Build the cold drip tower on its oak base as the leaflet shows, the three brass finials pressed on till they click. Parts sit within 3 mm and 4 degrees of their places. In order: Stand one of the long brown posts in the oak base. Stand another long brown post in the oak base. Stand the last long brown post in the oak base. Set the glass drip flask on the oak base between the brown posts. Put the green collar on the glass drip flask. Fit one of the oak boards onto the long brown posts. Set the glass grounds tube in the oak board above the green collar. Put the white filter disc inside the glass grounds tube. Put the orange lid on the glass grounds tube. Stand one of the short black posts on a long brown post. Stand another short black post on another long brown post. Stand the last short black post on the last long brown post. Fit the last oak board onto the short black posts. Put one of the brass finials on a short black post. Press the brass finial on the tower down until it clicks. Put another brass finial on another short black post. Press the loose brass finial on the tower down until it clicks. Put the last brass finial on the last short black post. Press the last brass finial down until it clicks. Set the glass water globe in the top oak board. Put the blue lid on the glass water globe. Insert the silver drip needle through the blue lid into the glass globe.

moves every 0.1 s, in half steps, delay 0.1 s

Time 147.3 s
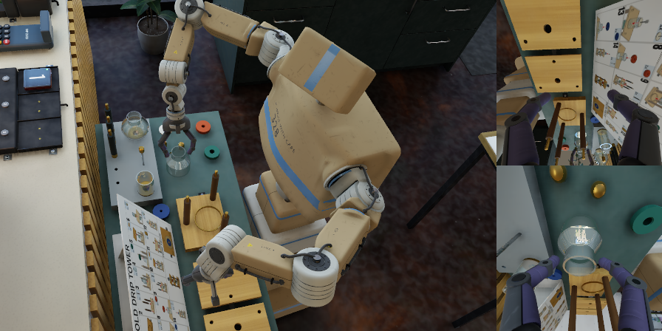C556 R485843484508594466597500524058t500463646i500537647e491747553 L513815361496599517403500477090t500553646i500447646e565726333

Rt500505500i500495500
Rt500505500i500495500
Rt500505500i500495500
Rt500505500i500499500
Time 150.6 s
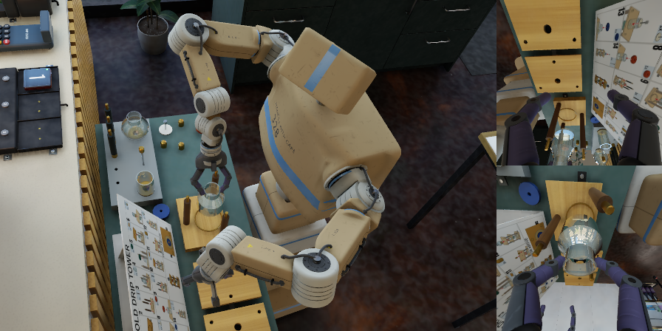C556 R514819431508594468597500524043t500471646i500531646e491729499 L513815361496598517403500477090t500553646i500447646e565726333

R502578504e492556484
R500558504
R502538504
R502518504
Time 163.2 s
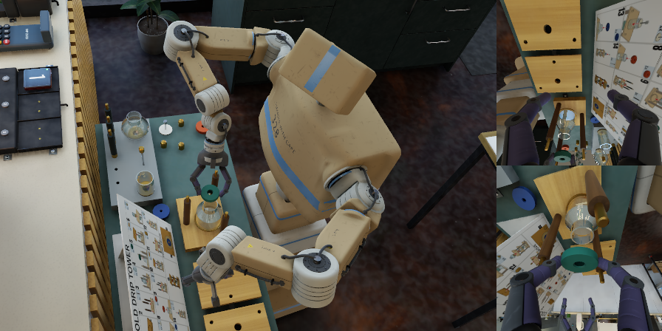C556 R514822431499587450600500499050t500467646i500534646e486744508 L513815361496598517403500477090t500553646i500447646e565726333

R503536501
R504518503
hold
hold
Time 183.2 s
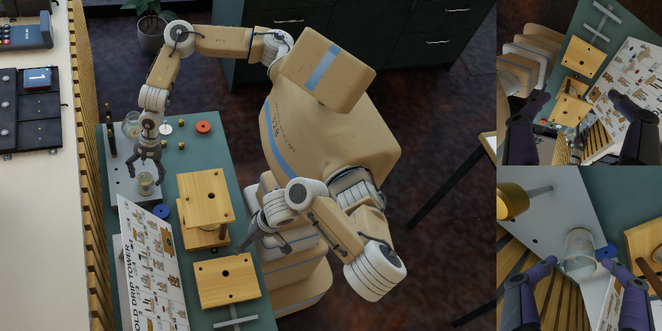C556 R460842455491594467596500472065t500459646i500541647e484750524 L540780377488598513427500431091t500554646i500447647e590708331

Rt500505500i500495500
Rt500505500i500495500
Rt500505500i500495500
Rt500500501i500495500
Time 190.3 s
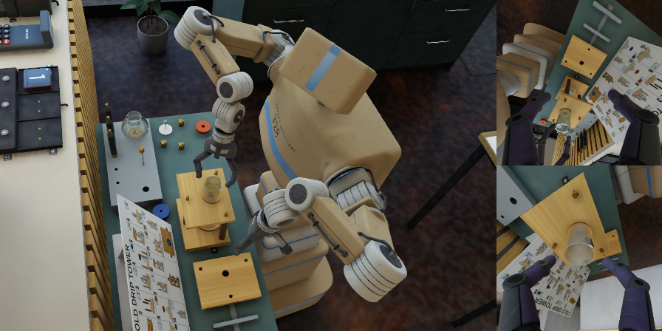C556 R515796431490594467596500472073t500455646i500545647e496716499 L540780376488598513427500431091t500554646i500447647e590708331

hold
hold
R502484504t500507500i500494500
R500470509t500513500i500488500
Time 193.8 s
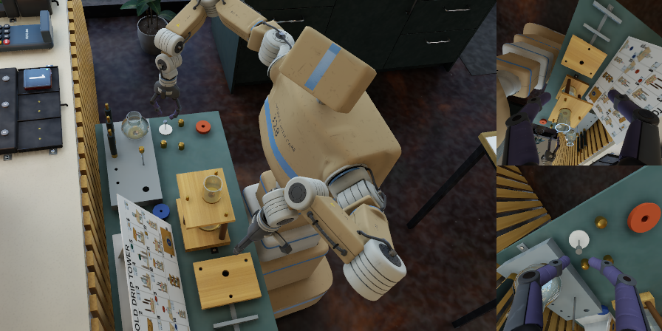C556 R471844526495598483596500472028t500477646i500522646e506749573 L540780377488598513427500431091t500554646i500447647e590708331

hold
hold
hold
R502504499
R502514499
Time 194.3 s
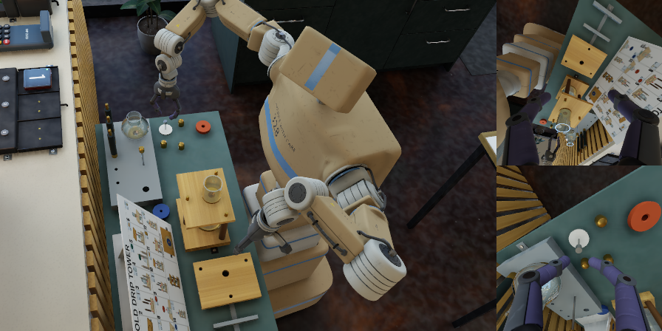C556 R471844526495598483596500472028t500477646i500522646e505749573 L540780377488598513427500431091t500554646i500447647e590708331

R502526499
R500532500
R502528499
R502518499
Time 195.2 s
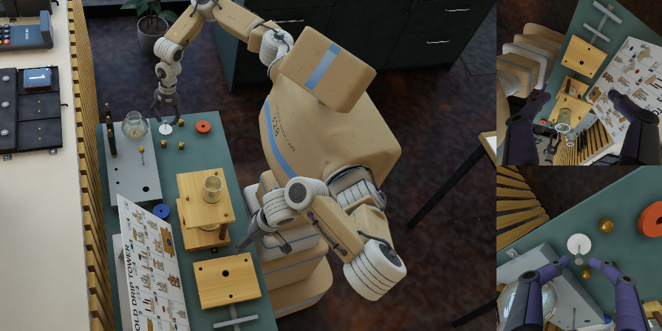C556 R470853526495598483596500472028t500477646i500522646e504753571 L540780377488598513427500431091t500554646i500447647e590708331

R504496503t500504500i500496500
R503498505
Rt500504500i500496500
Rt500504500i500496500
R502496499501500502500t500504500i500496500
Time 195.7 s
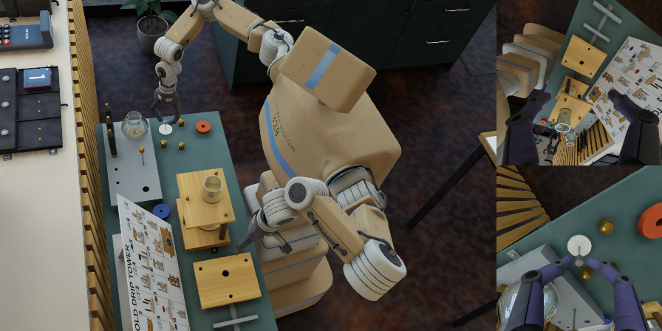C556 R471853526495598483596500472020t500482646i500519646e504753571 L540780377488598513427500431091t500554646i500447647e590708331

Rt500504500i500496500
Rt500504500i500496500
Rt500504500i500496500
Rt500504500i500496500
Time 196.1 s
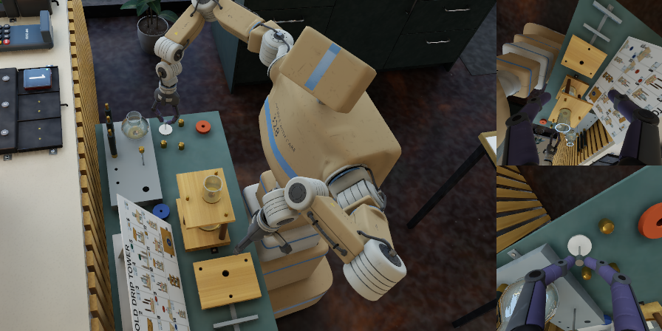C556 R470853526495599484596500472011t500487646i500514647e504753571 L540780377488598513427500431091t500554646i500447647e590708331

R504494498t500502499i500497499
R504482498t500506497i500490496
R505468493t500511495i500483492
R514450470t500512494i500481491
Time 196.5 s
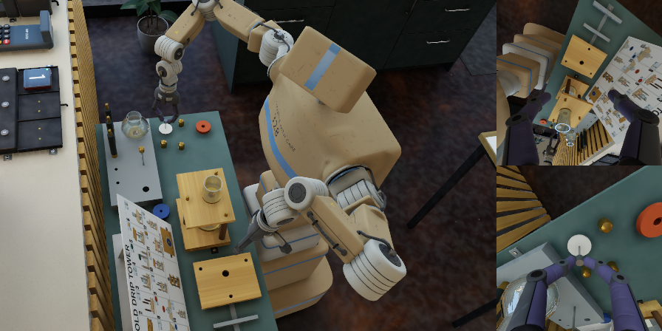C556 R471850526495599484596500472008t500488646i500513646e505751572 L540780377488598513427500431091t500554646i500447647e590708331

R522438446t500512495e487472487
R532432426e475468472
R536434417e468468463
R539436413
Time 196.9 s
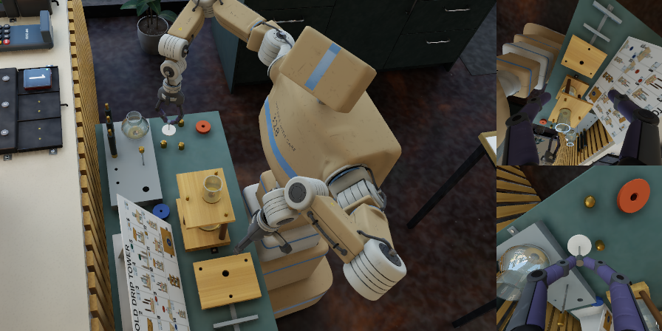C556 R477836511494598484596501471008t500488645i500512646e501745568 L540780377488598513427500431091t500554646i500447647e590708331

R539434413
R539432413
R539434418
R540428419
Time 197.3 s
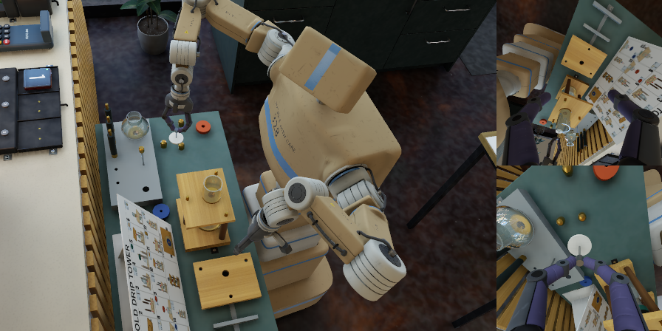C556 R485822492494598484596501471008t500488645i500512646e493737554 L540780377488598513427500431091t500554646i500447647e590708331

R538424425e484444428
R537422427e493438432
R538418429e502434432
R538418429e512426436
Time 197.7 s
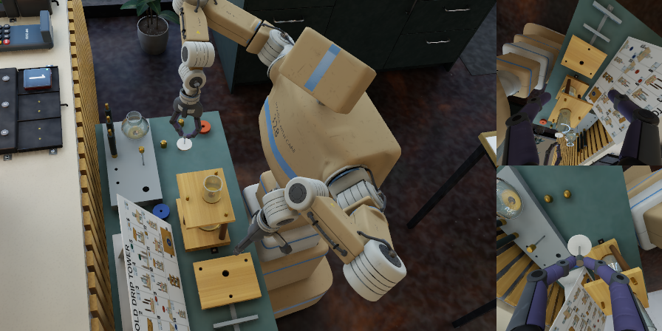C556 R493805476494599484596501471008t500488645i500512646e491723538 L540780377488598513427500431091t500554646i500447647e590708331

R538420429e520428434
R541422426e524438432
R541432421e522452428
R544442413e524462419
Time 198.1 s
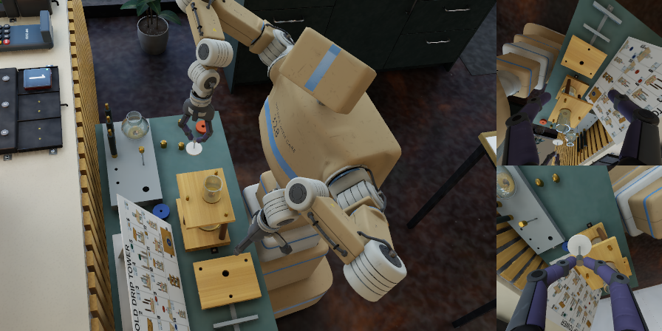C556 R501789459494599484596501471008t500488645i500512646e496709523 L540780377488598513427500431091t500554646i500447647e590708331

R546456410e527472410
R548468409e530480409
R545478412e533488414
R538492425e528498426
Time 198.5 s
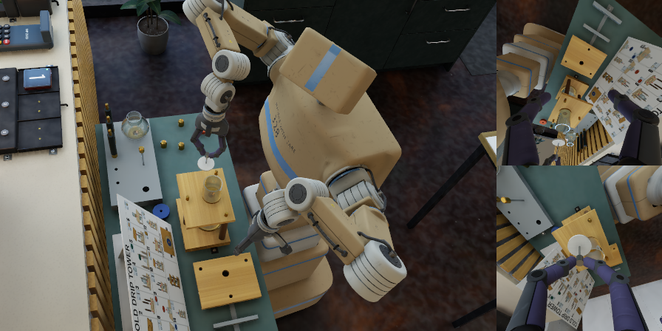C556 R511782439494599485596501471008t500488645i500512646e503704503 L540780376488598513427500431091t500554646i500447647e590708331

R528506444497500499500e519506444
R516514470
R507518492
R503512501
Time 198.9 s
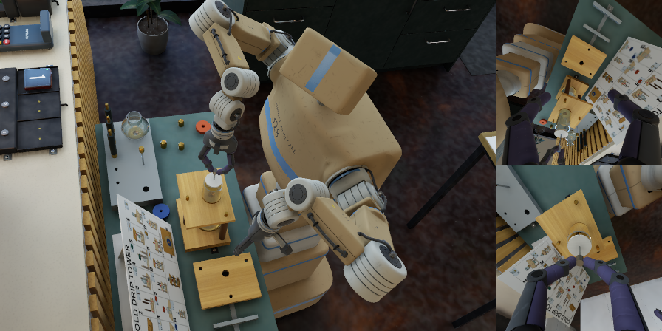C556 R515785430495599484596500471008t500488645i500512646e506705494 L540780376488598513427500431091t500554646i500447647e590708331

hold
hold
hold
hold
hold
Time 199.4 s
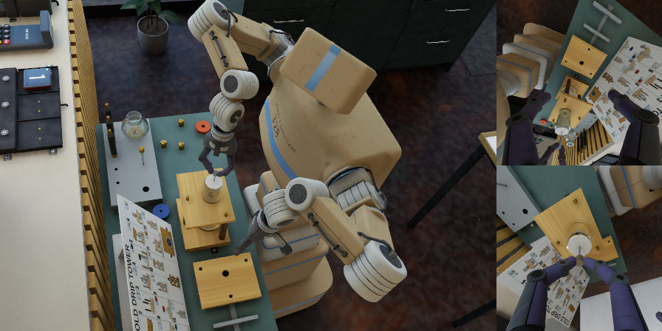C556 R515785430495598483596500471008t500488645i500512646e505706494 L540780376488598513427500431091t500554646i500447647e590708331

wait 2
R501498506
R499498507
hold
R502498504
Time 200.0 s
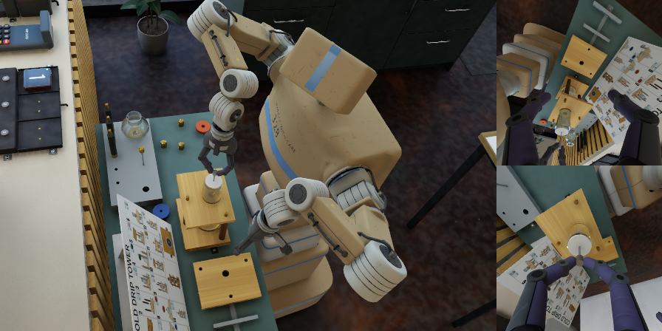C556 R515786431495598483596500471008t500488645i500512646e505706495 L540780376488598513427500431091t500554646i500447647e590708331

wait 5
R501500502
R499504503
R499506503
R501506502499500498500
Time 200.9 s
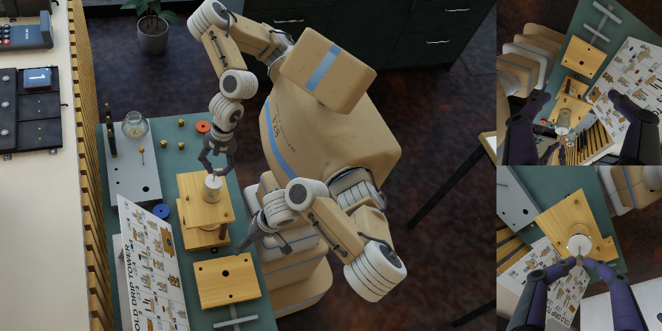C556 R514787431495598483596500471008t500488645i500512646e505706494 L540780376488598513427500431091t500554646i500447647e590708331

R504508503
R502510504
hold
hold
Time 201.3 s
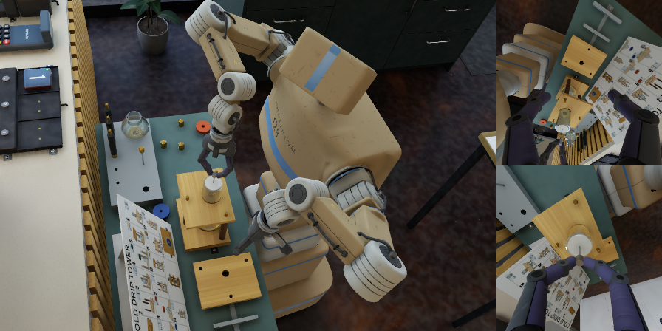C556 R514789431496599483596499471008t500488645i500512646e504708494 L540780376488598513427500431091t500554646i500447647e590708331

hold
hold
hold
R502514504
R502532504
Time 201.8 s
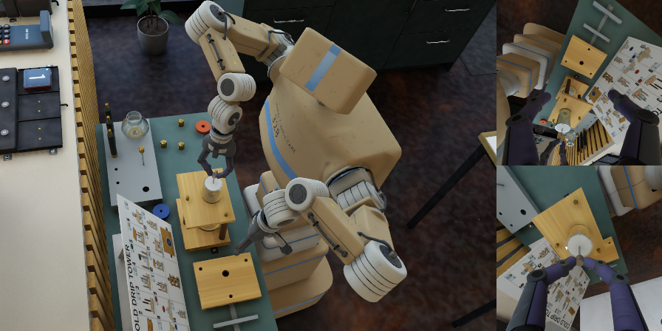C556 R514790431496598483596499471008t500488645i500512646e503709494 L540780376488598513427500431091t500554646i500447647e590708331

R502536504
R501534502
R501534502
R502534504
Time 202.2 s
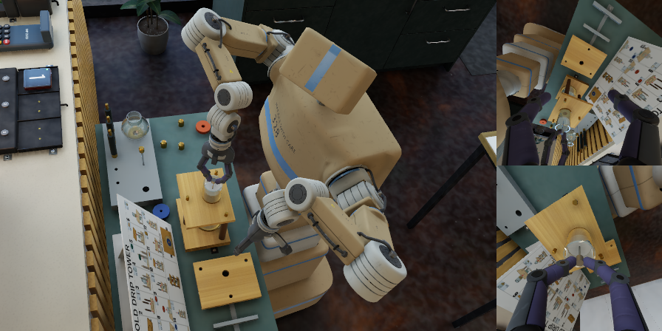C556 R514799431496599483596499471008t500488645i500512646e501714491 L540780376488598513427500431091t500554646i500447647e590708331

R502520504
hold
hold
hold
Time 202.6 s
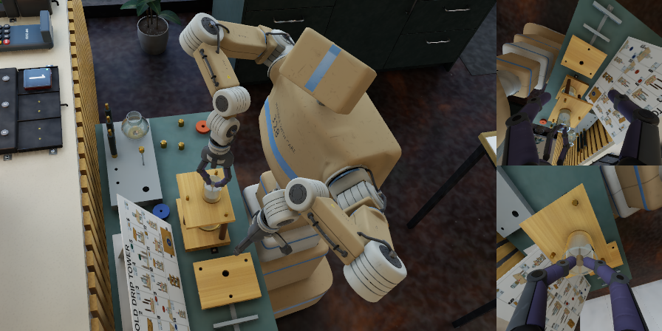C556 R514802431496598483596499471007t500488645i500512646e500715491 L540780376488598513427500431091t500554646i500447647e590708331

hold
Rt500506498i500491497
Rt500499500i500499500
Rt500498500i500502500
Rt500496500i500504500
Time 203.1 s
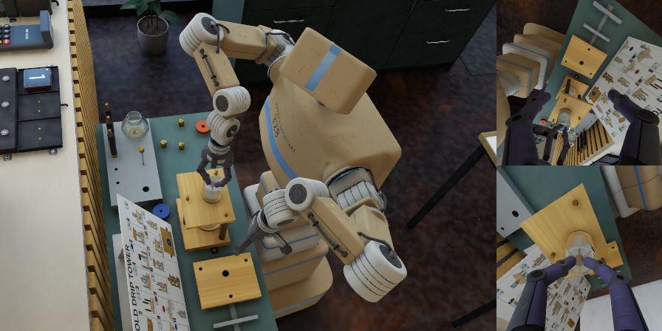C556 R514802431496598483596499471010t500486646i500513646e500715491 L540780376488598513427500431091t500554646i500447647e590708331

hold
hold
Rt500498500i500504501
Ri500505501
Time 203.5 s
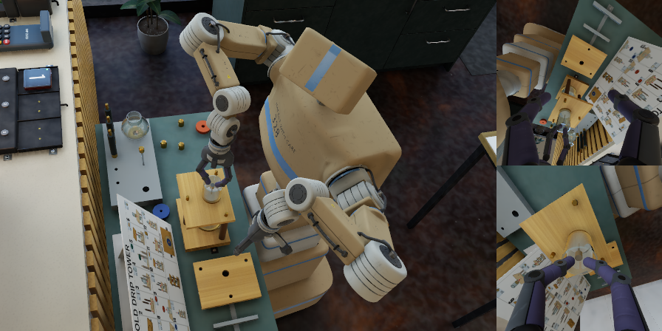C556 R514801431496598483596499471012t500485645i500514645e500715491 L540780376488598513427500431091t500554646i500447647e590708331

Rt500498500
Ri500506501
R502492504t500497501
R502482504i500506501
R502474504i500505501
R501472502i500499500
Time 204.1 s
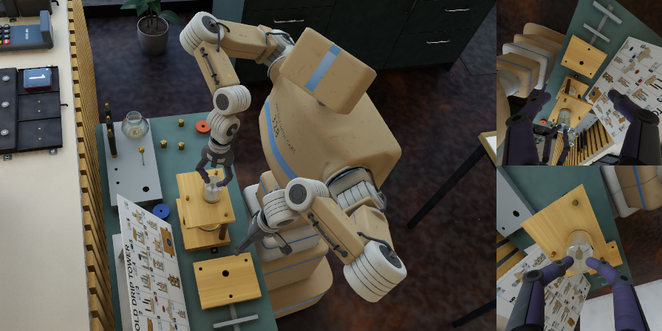C556 R514799431496598483596499472020t500482646i500519646e501714492 L540780376488598513427500431091t500554646i500447647e590708331

R501478502
R502488504i500498500
Rt500499500
hold
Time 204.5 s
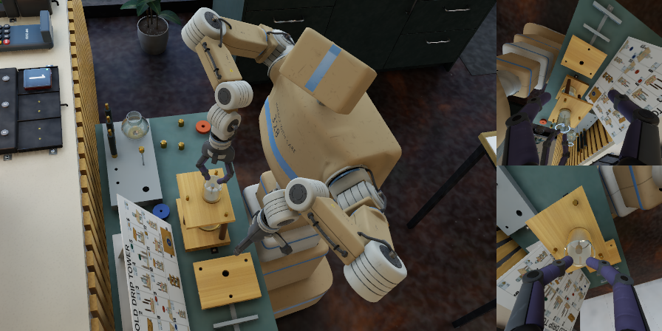C556 R514796431496598483596499471020t500482646i500518646e501712492 L540780376488598513427500431091t500554646i500447647e590708331

hold
R502484504t500488500i500512500
R499472507t500476500i500524500
R489474523t500476500i500525500
R480486541i500517500e488490542
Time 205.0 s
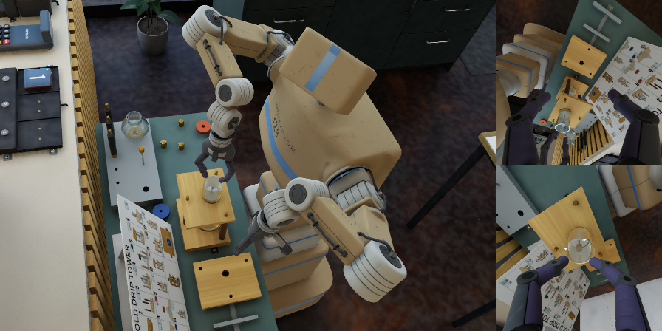C556 R514792432496598483596499471051t500465646i500533647e501710495 L540780376488598513427500431091t500554646i500447647e590708331

R471512562e475504557
R464538574498498501500e463524568
R460550581496494502500e458536577
R458554586496492502500e462540584
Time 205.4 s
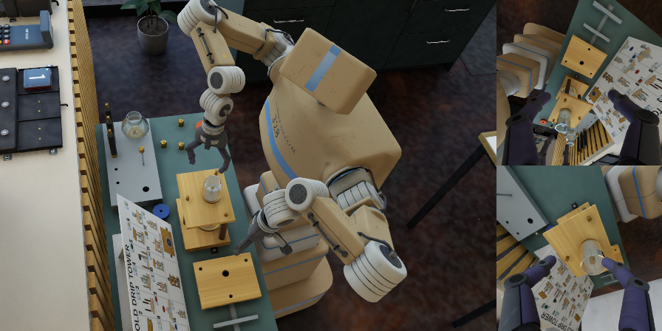C556 R507797445496598482596499473072t500455646i500544647e494714510 L540780377488598513427500431091t500554646i500447647e590708331

R460556585496494502500e468544588
R464554583496494502500e477548588
R466556584496492502500e485552590
R470560587496492502500e491558598
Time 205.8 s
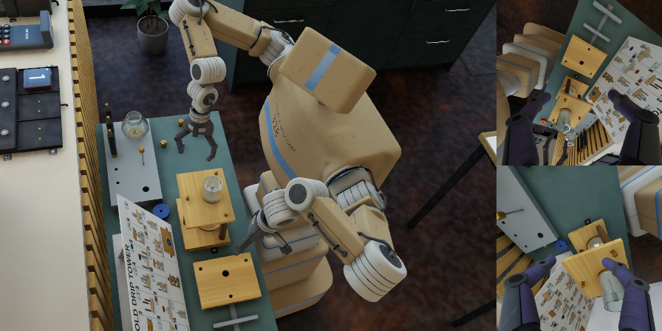C556 R498810463496598478598499478073t500455646i500544647e489724530 L540780377488598513427500431091t500554646i500447647e590708331

R477562588495492503500e503558599
R481564588495492503500e515556600
R488564587494492501500
R493562584496492502500
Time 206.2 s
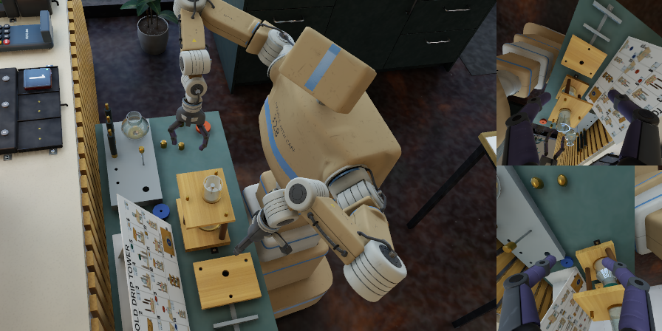C556 R493824482497596474599499485073t500455646i500544647e492737553 L540780377488598513427500431091t500554646i500447647e590708331

R501560587496492502500
R511556589495494503500
R522552592495494503500
R531548592495492503500
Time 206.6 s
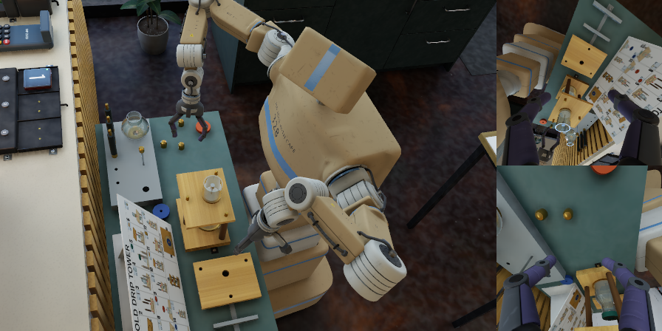C556 R494838501497595470599500490073t500455646i500544647e506748573 L540780377488598513427500431091t500554646i500447647e590708331

R536546589496492502500
R540542588496492500500
R540540585496494500500
R536536576498496501500
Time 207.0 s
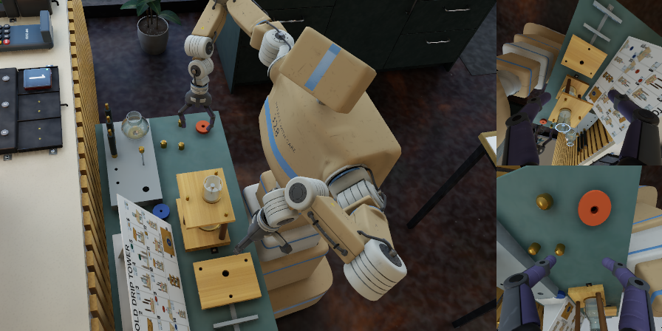C556 R502848521499594466600499496073t500455646i500544647e526753587 L540780377488598513427500431091t500554646i500447647e590708331

R524528553
R513520529
R505508511
R504500503
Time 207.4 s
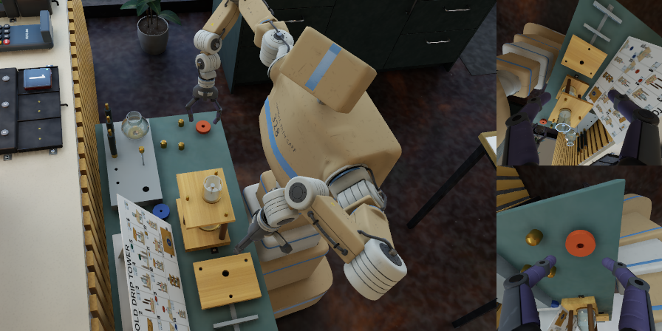C556 R506854531499594466600500497073t500455646i500544647e532754590 L540780377488598513427500431091t500554646i500447647e590708331

hold
hold
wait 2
R502498499
R502502499
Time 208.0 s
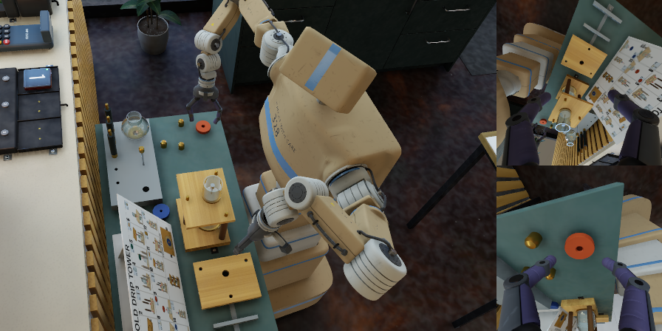C556 R506854531499594466600500497073t500455646i500544647e532754590 L540780377488598513427500431091t500554646i500447647e590708331

R502510499
R502522499
R502532499
R502532499
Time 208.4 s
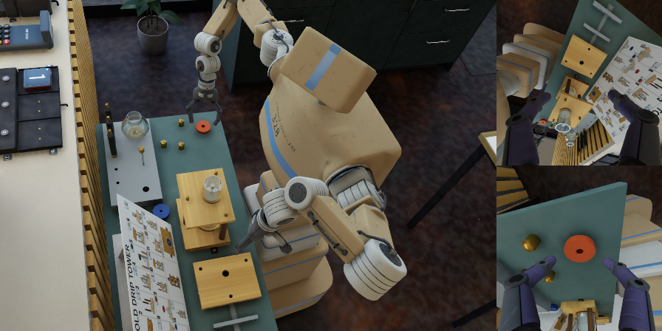C556 R506858531500594466600500497073t500455646i500544647e528754588 L540780377488598513427500431091t500554646i500447647e590708331

R502526499
R504514500
R503504501
hold
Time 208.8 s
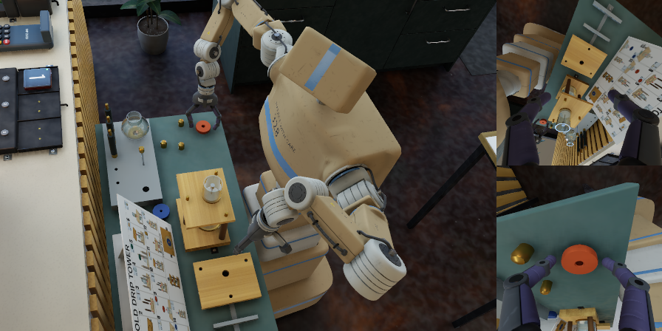C556 R506864531499594466600500497073t500455646i500544647e525755587 L540780377488598513427500431091t500554646i500447647e590708331

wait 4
R502496499
R503496496
R502496495
hold
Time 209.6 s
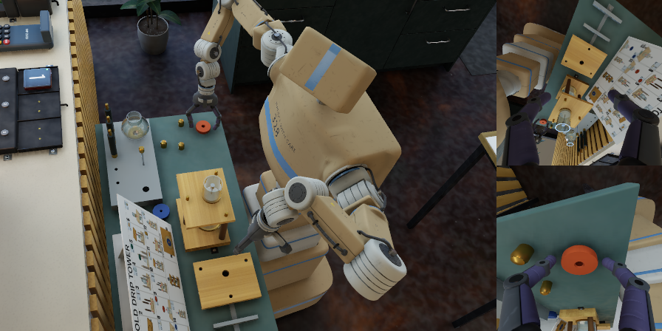C556 R506864531499594466600500497073t500455646i500544647e525755587 L540780377488598513427500431091t500554646i500447647e590708331

hold
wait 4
R503498501501498502500t500505500i500495500
hold
Rt500505500i500495500
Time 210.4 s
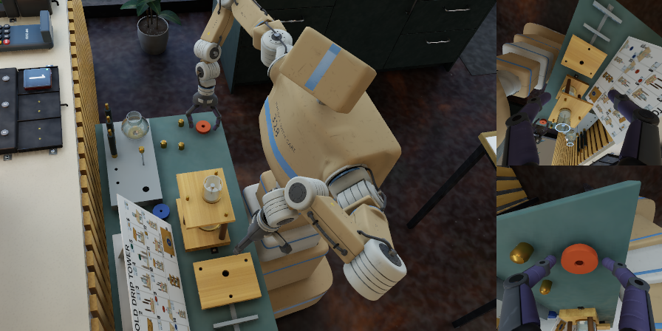C556 R506864531499594466600500498069t500457646i500542647e525755587 L540780377488598513427500431091t500554646i500447647e590708331

Rt500505500i500495500
Rt500505500i500495500
Rt500505500i500495500
Rt500505500i500495500
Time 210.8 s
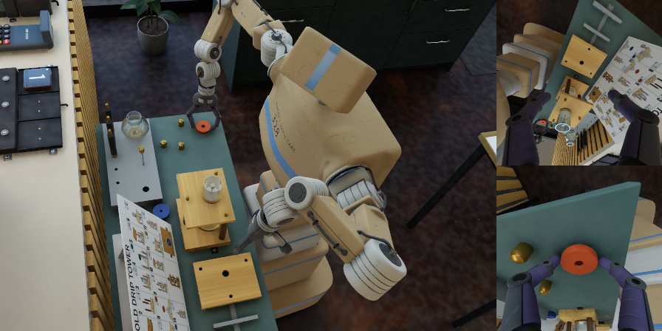C556 R506864531499594466600500498057t500464646i500537647e525755587 L540780377488598513427500431091t500554646i500447647e590708331

Rt500505500i500495500
Rt500503499i500495499
R503494501t500509498i500485497
R502484499t500515496i500476494
R500470491t500517496i500474493
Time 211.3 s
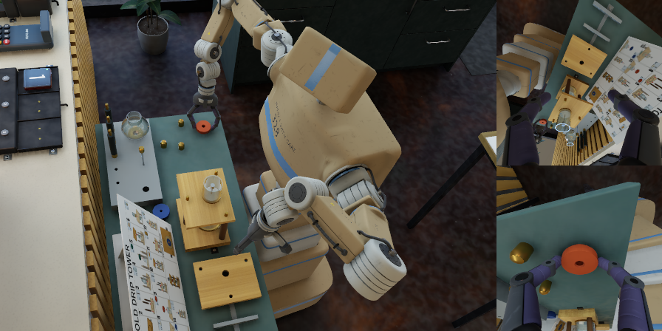C556 R506863531499594466600500498051t500466646i500534646e526755587 L540780377488598513427500431091t500554646i500447647e590708331

R490456467t500518496i500474493
R480448443
R474442426
R471438416e443500466
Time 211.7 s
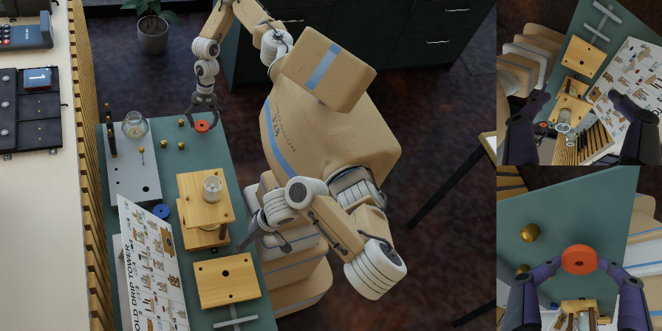C556 R503854523499594466600501498050t500467646i500534646e521754585 L540780377488598513427500431091t500554646i500447647e590708331

R472436413e434498457
R475438414499500498500e429488448
R475436414
R482434415
